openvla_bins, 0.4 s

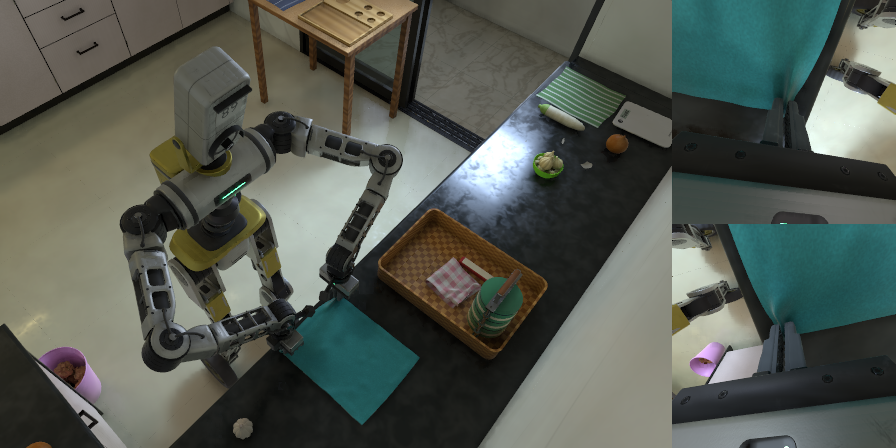R -143 344 1430, -3 58 81, 74 56 -38, 5. L 7 212 1529, -1 59 81, -74 -55 38, 5. Base. Camera 1386, 2 -58 -81

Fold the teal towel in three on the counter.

156 127 84 128 128 128 15 156 127 84 128 128 128 15 128 128 128
